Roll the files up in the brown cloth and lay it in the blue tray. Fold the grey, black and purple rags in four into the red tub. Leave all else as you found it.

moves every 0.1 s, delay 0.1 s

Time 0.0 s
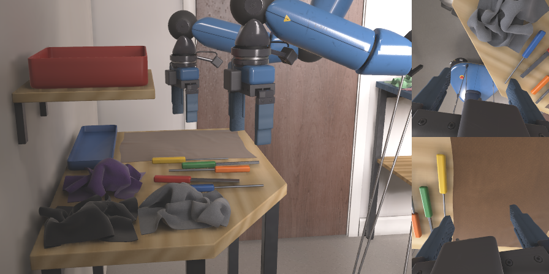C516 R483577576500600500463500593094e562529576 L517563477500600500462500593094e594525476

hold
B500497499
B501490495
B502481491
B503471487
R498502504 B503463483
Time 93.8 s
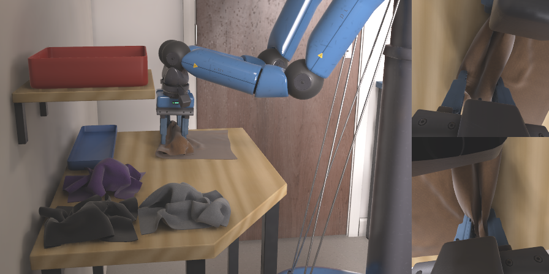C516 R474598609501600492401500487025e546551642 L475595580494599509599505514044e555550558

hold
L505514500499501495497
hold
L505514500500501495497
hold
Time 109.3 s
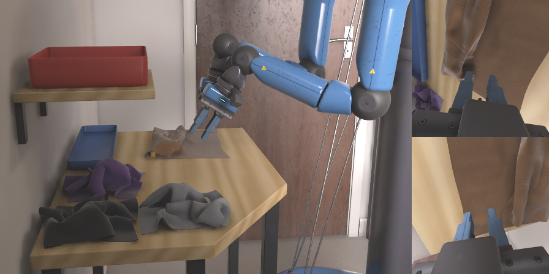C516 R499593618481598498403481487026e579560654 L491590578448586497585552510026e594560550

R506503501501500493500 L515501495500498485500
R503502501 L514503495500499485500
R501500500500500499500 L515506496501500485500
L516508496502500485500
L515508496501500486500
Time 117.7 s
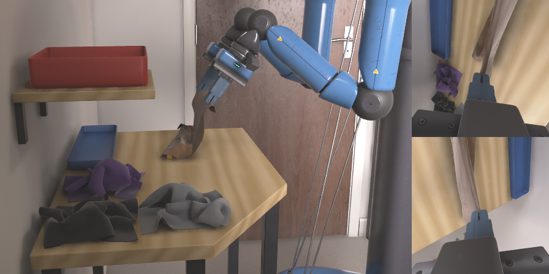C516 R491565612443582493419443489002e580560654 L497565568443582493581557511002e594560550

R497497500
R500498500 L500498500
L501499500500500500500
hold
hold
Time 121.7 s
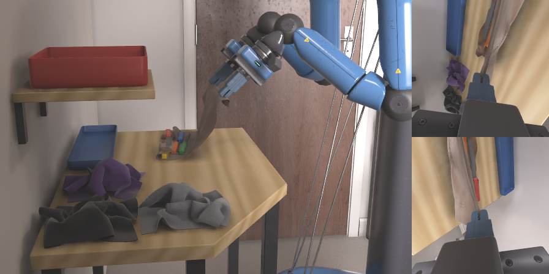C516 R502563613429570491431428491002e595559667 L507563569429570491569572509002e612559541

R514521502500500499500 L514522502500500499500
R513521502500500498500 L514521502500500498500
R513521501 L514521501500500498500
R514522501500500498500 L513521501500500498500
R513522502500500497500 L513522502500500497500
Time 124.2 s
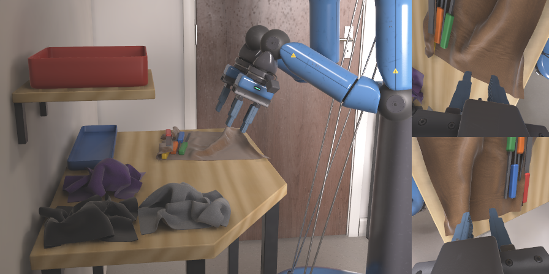C516 R509583614459591494410459488030e592560663 L515583570459591495590542512030e607560545

hold
hold
hold
R494501499500500498496 L494501498500500499496
R488502497500501497500 L488502494500501497500
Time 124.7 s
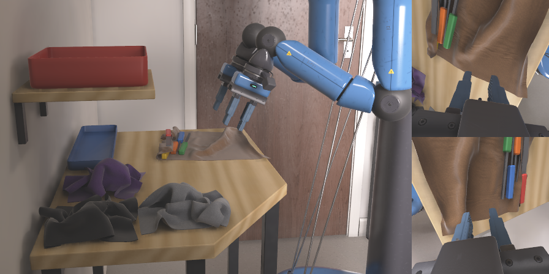C516 R508582614459591495410459488030e590560661 L513582570460591495591541512030e605560546

R482504495501501495500 L481504490500502495500
R478505494501501494500 L475505488500503494500
R475504494500501494500 L473505487500503494496
R475504495500501494500 L473505486500503494500
R476504495501501494500 L474504486499503494496
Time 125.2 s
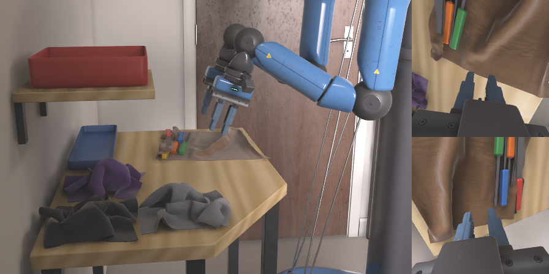C516 R497584611468595496406468489026e578560653 L502584565468595497594532508022e593560550

R477505494501501494500 L474504487499503494500
R476504494500501494500 L474505488500503493496
R476504494500501493500 L474505488500503493500
R477505494501501492500 L474506489500503492496
R477505494501501491500 L473507491501503491500
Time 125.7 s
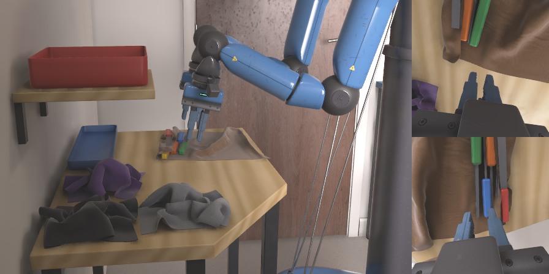C516 R484587608481598497402480491026e562557645 L488587557481598498598519502014e574557551

R477504494501500490500 L473507492501503491497
R477504495501500491500 L474508492501503492500
R482510496501501493500 L477513493500503493497
R488516497501501495500 L482517495500502494500
R494516498 L491517498
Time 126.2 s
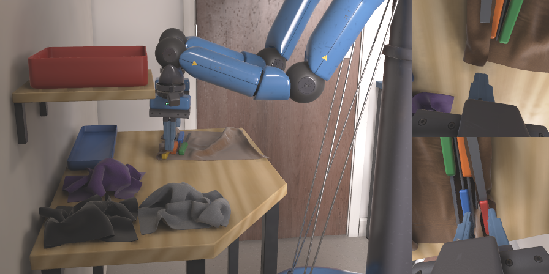C516 R472591605498600500400498492026e544550638 L473593553497600500600503496000e553549550

R499513500 L498514499
R501507500500500500500 L501508500
hold
hold
R500500500500500500496
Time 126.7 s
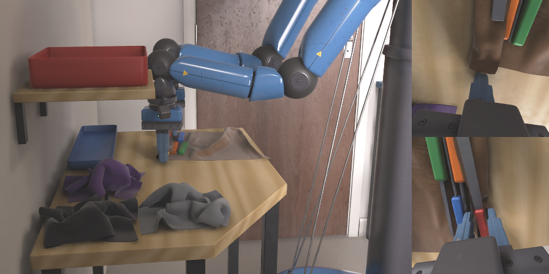C516 R470596605500600500400500492026e542549637 L471599552500600500600500496000e550547550

hold
L501500500
hold
R500500500500500500496
R500500500
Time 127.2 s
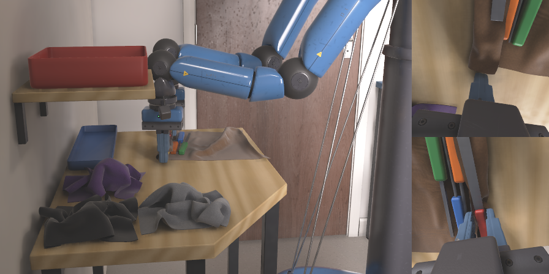C516 R470597605500600500400500492022e542549637 L471599552500600500600500496000e551548550

R500500500500500500496
hold
hold
hold
R500499500500500500496
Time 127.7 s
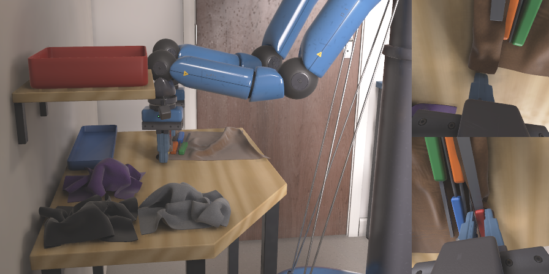C516 R470597605500600500400500492017e542549637 L471599552500600500600500496000e551548550

hold
hold
hold
hold
hold
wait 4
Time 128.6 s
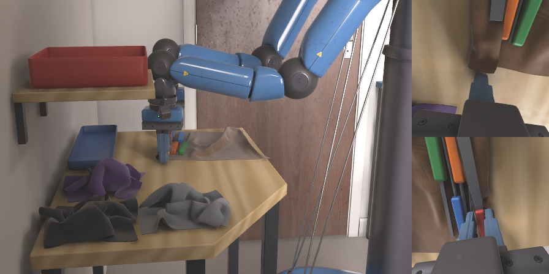C516 R470597605501600500400501492017e542548637 L471599552500600500600500496000e551548550

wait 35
L500499500
hold
hold
hold
hold
hold
hold
hold
hold
hold
hold
hold
hold
hold
hold
hold
hold
hold
hold
hold
hold
hold
hold
hold
hold
hold
hold
hold
hold
hold
R500500500500500501510
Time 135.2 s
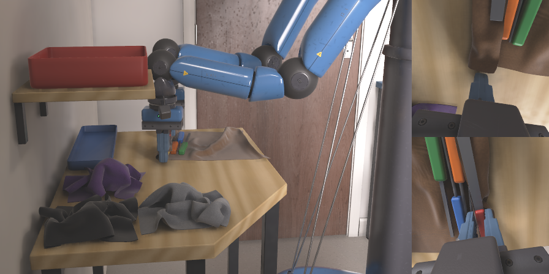C516 R470597605501600500400501492017e542548637 L471599552500600500600500496000e550547550

R499500500500500501509
hold
R499499500
R500494501
R500490502
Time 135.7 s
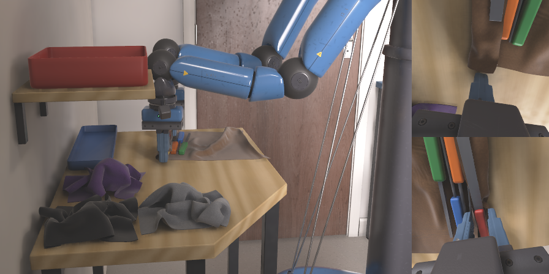C516 R469597605500600500400500492026e542548637 L471599552500600500600500496000e550547550

R499490507
R499492513
R499496518
R498499520
R499503517
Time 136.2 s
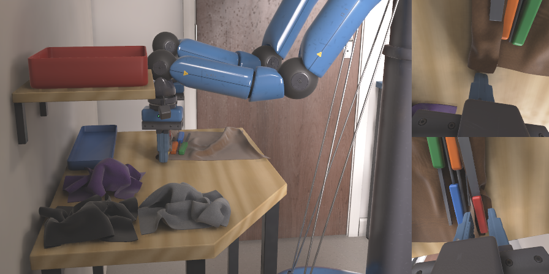C516 R469592610499600500400500492026e542549639 L471599552500600500600500496000e550547550

R499505511
R500507505
R500508501
R500508500
R500506500
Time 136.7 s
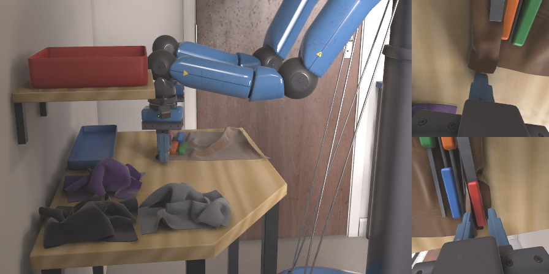C516 R468595615500600500400500492026e543550642 L471599552500600500600500496000e550547550

R501503500
hold
R501500500500500500496
hold
hold
hold
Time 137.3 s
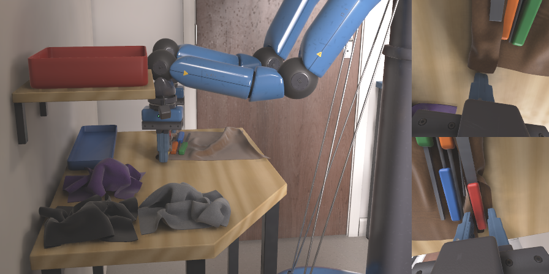C516 R469597615500600500400500492026e543550642 L471599552500600500600500496000e550547550

hold
R501499500500500500496
hold
R500500500500500500496
hold
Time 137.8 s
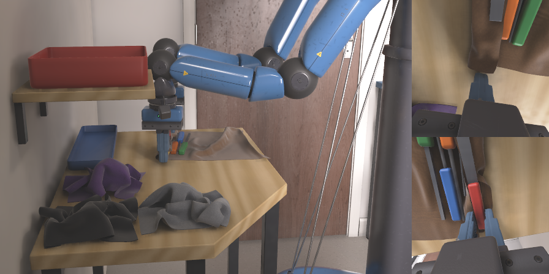C516 R469597615500600500400500492018e543550642 L471599552500600500600500496000e550547550

R500500500500500500496
hold
R500499500500500500496
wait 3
R500497500
R500493500
R500489500
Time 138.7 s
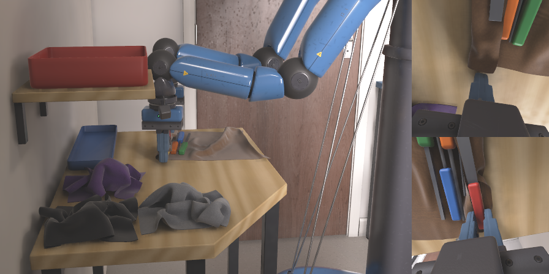C516 R469597615500600500400500492015e543550642 L471599552500600500600500496000e550547550

R501486500
R504486499
R507488498500501500500
R510493497500503500500 L501500502
R513497495500504500500 L501499504
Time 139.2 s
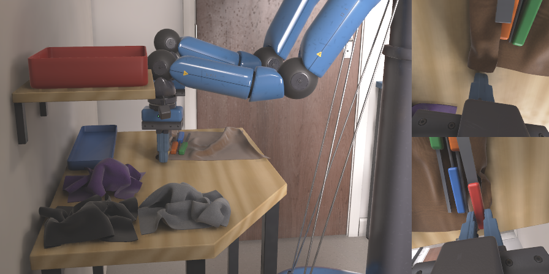C516 R470590615500600500400500493015e543550641 L471599552500600500600500496000e550547550

R514499495500504499500 L501499506
R514499496500503499500 L501500507
R514500495500503500500 L500500508
R514501495500504500500 L500500509
R513502496499503500500 L501499509
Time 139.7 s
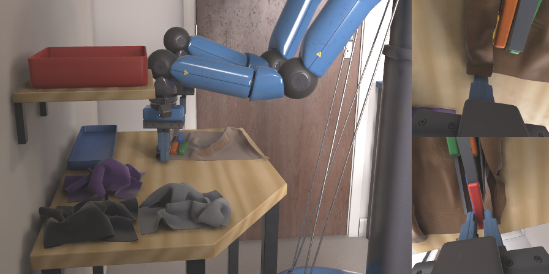C516 R478589612500600500400500500015e549553641 L471599555500600500600500496000e551548551

R512505496499503500500 L501500508
R508508497500502500500 L501500508
R505512498 L500499509
R501511499 L500499509
R500508500 L500500508
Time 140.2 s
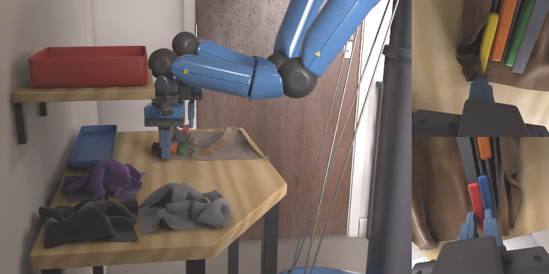C516 R483593610500600500400500504015e553554642 L471599560500600500600500496000e551547553

L501500506
R500501500500500500511 L501500504
hold
L500500501
hold
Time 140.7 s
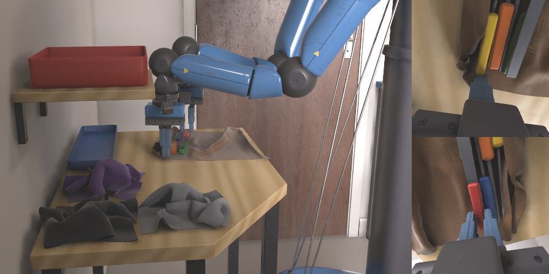C516 R483596610500600500400500504015e554555642 L471599563500600500600500496000e551547554

hold
hold
L500499500
L500497497
L500494495
